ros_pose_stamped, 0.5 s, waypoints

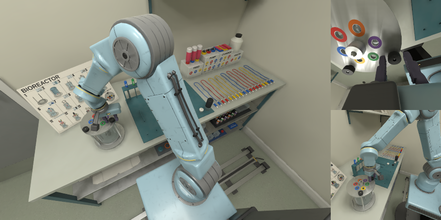R 451 240 192, 0 0 -100, -18 -98 0, 36. Base. Camera 8 151 710, 56 -28 -78, -45 -90 0
pose: {position: {x: 0.4507, y: 0.2396, z: 0.1921}, orientation: {x: -0.996, y: 0.091, z: -0.002, w: 0.001}}
gripper: {position: 0.0357}
base: {forward: 0.0000, left: 0.0000, turn_left: 0.000}

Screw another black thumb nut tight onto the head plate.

pose: {position: {x: 0.4342, y: 0.2322, z: 0.1915}, orientation: {x: -0.889, y: -0.457, z: -0.002, w: -0.001}}
base: {forward: 0.0000, left: 0.0001, turn_left: 0.000}
